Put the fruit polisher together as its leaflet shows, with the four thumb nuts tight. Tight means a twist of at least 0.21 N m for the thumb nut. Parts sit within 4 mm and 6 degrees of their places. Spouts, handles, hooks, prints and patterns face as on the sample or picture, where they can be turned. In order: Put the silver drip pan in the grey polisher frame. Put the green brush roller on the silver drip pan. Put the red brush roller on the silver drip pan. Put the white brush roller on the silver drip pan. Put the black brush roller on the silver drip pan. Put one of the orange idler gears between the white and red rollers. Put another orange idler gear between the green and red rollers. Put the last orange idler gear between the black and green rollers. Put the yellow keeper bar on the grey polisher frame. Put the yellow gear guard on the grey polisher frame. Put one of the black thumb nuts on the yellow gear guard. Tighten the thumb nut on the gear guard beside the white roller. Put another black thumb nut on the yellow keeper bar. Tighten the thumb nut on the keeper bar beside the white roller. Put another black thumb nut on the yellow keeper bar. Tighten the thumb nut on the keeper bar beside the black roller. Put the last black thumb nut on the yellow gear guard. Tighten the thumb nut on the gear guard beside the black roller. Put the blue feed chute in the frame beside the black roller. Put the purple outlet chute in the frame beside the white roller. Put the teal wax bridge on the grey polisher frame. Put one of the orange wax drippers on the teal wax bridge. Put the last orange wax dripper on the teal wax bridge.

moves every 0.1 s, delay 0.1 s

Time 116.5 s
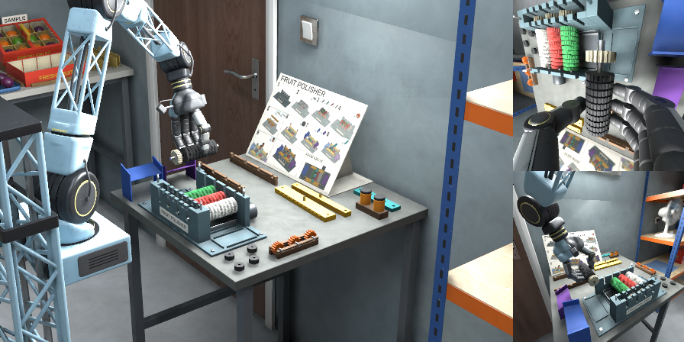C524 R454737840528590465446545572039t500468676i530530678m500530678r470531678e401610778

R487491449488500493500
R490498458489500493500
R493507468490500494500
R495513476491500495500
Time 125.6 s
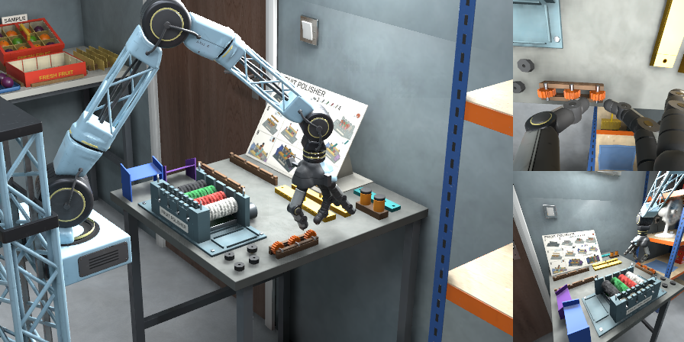C524 R537757763499600500580501560023t500472675i530620662m500519676r470617664e446619750

Ri500503497r500505496
R499499500r500504496
Ri500502498
Ri500503497
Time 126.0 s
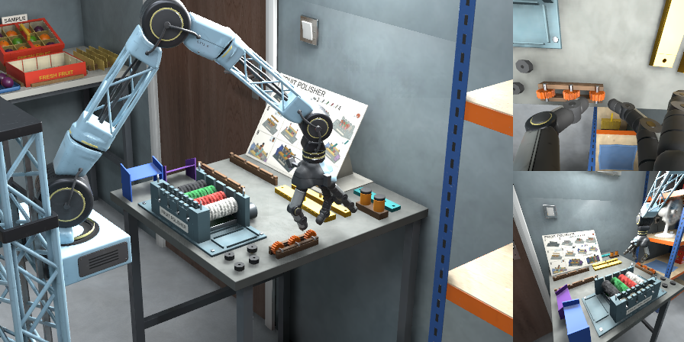C524 R537757764500600500580500560033t500471676i530622659m500527678r470623659e446619750

hold
hold
R499505499i500504496
R499510498
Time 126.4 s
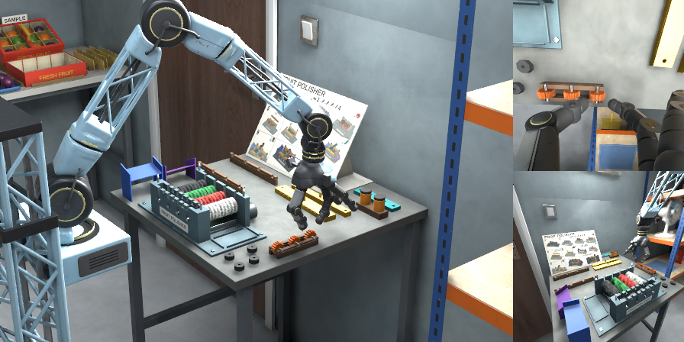C524 R537757764500600500580500560033t500471676i530622659m500527678r470625657e446619750

R499515498
R499516499
R499515499
R500511499
